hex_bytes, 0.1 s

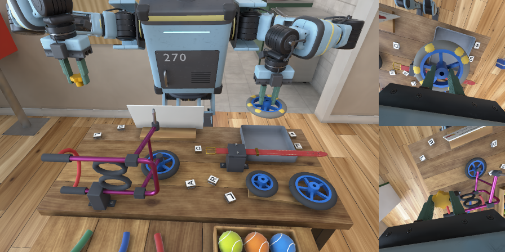R -331 287 609, 0 100 -1, 99 -1 -15, 36. L 265 403 669, 0 100 1, 100 0 -3, 29. Base. Camera 1407, -1 61 80, 100 1 0

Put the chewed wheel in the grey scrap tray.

800800800800800800FD082A8808E480B7FB801FFF800800800
